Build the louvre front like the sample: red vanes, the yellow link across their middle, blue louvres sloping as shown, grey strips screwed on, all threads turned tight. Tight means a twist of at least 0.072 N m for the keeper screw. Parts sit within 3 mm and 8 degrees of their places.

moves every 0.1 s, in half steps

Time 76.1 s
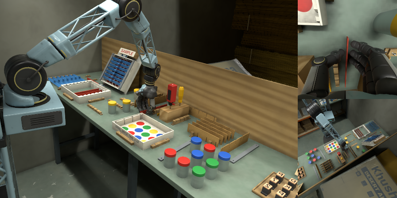C521 R502660614493599509436489576015t500480676i530518678m500518678r470518679e473504539

hold
Rt500502500i500498500m500498500r500497500
Rt500505500i500494500m500495500r500494500
Rt500505500
Rt500505500i500494500m500495500r500494500
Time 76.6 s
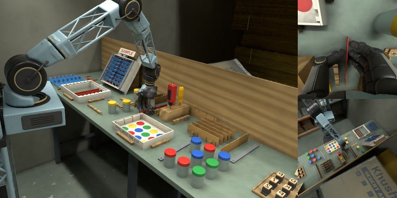C521 R502660614493599509436489576008t500483676i530514678m500514678r470514679e473504539

Rt500505500i500494500m500495500r500494500
Rt500505500i500494500m500495500r500494500
Rt500505500m500495500
Rt500504498i500498498m500499499r500497498
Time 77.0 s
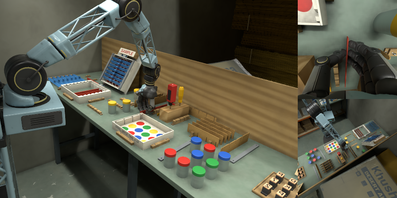C521 R502660614493599509436489576000t500486677i530509679m500510679r470509679e473504539

Rt500509495i500496497m500497498r500495497
Rt500514493i500493496m500495497r500493496
Rt500513494
R500498500i500492497m500494498r500492497
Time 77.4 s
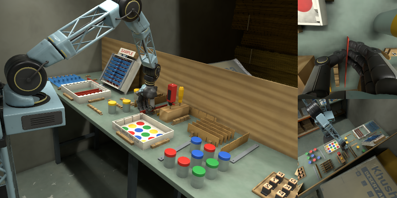C521 R502660614493599509436489576000t500488675i530509678m500509678r470509678e473504539

R500486500
R500468500
R500446500
R498426500
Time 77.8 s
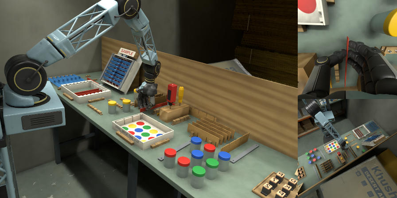C521 R502654614494599509436489576000t500488676i530509678m500509678r470509678e471500537

R484412503
R465412507
R433436514498498502500
R410466522
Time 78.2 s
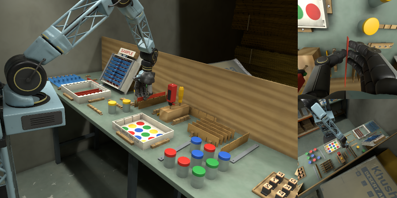C521 R495637615493599509436489576000t500488676i530509678m500509678r470509678e463489533

R396490526
R392498528498500500500
R392498528
R394500532498500500500
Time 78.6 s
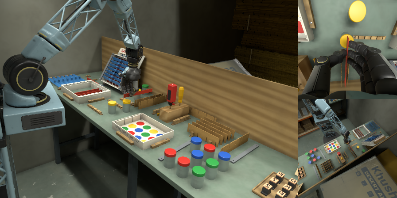C521 R472636621493599508435489576000t500488676i530509678m500509678r470509678e452483539

R397500534
R397500536498500502500
R397500536
R399500539498498502500
